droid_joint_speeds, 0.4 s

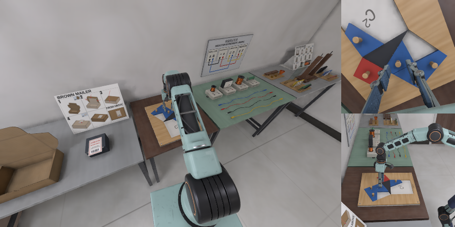R joints 3 68 -5 53 4 59 0, 693 -58 66, 1 -1 -100, 12 99 -1, 45. Torso joints 383. Base. Camera -3 114 752, 67 -18 -72, -26 -96 0

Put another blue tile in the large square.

[0.02, 0.12, 0.02, -0.05, 0.01, -0.08, -0.02, 0.67, 0.000, 0.000, 0.000, 0.000]
